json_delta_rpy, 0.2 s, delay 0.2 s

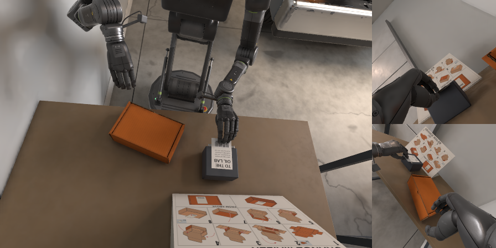R 433 -175 954, 10 5 -99, 88 47 11, 42, tips 15 18 125, 21 75 125, 4 75 126, -13 76 121, -27 78 109. L 565 200 879, 88 12 -46, -46 1 -89, 0, tips 15 -41 124, 21 -55 125, 3 -54 125, -12 -51 122, -27 -51 109. Base. Camera 854 46 1570, -43 2 -90, -18 98 10

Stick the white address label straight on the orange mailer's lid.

{"right": {"position": {"x": 0.4, "y": 0.0, "z": -0.2}}, "left": {"position": {"x": 1.9, "y": 0.0, "z": 13.8}, "little": {"little_x": 0.0, "little_y": 1.1, "little_z": 0.0}}}
